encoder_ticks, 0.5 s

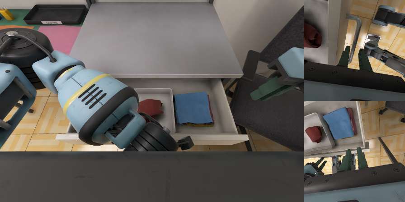R joints 139 74 -89 133 107 -89 61, 383 -279 232, 0 17 -99, 0 -99 -17, 16. L joints 119 6 -103 134 73 -88 40, 259 2 75, 7 0 -100, -100 0 -7, 24. Torso joints 267. Base. Head 0 62. Camera 220 0 507, 47 0 -88, 0 -100 0
3634,2887,1031,3563,3265,1037,2738,16,3401,2112,878,3572,2878,1051,2501,24,267,0,0,2048,2048,2754

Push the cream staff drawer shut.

3634,2887,1031,3563,3265,1037,2738,16,3385,2112,856,3563,2851,1059,2499,24,267,0,0,2048,2047,2753
